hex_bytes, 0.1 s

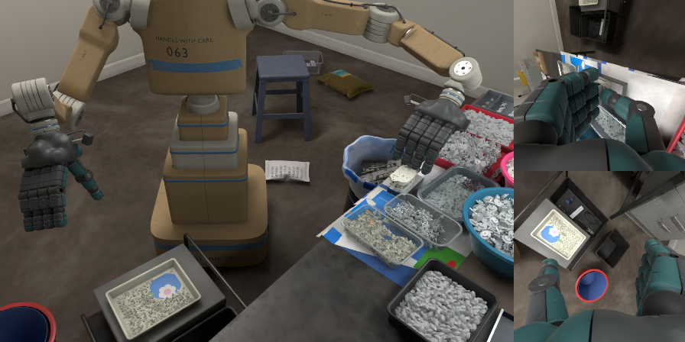R -449 679 707, 22 88 -43, -25 -37 -89, 156, tips 0 -96 181, 43 93 184, 14 93 184, -14 93 184, -43 93 184. L 425 665 865, -51 68 -52, 47 73 50, 0, tips 0 15 179, 43 -11 183, 14 -11 183, -14 -11 183, -43 -11 183. Camera 1457, 0 63 78, 100 0 0

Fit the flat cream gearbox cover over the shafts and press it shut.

8008008008008008000008008008008008008008008008008008008008008008007FE8067F7800800800FFF800800800800800800800800800800800800800800800
